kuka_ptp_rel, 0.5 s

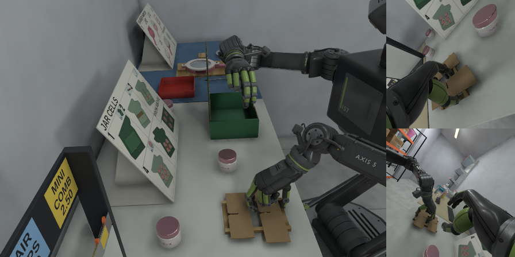R joints 86 40 -60 100 121 -45 -27, 468 9 1039, 12 64 -76, 13 75 65, 49, tips 15 15 124, 24 79 125, 6 79 125, -10 40 66, -21 39 60. L joints 103 56 -96 121 64 -73 55, 480 207 841, 3 13 -99, -98 21 0, 56, tips 15 -11 124, 24 -82 125, 6 -83 125, -10 -40 66, -21 -39 59. Torso joints 235. Base. Camera 749 700 1453, -15 -82 -56, -97 22 -7

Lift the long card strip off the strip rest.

R: GRIP(49.4)
L: GRIP(39.0)
L: SET_thumb({thumb_x 0.0, thumb_y -2.8, thumb_z 0.1})
L: SET_index({index_x 0.1, index_y 3.3, index_z 0.1})
L: SET_middle({middle_x 0.1, middle_y 3.0, middle_z 0.1})
L: SET_ring({ring_x 0.2, ring_y -0.9, ring_z -3.5})
L: SET_little({little_x -0.2, little_y -0.5, little_z -1.4})
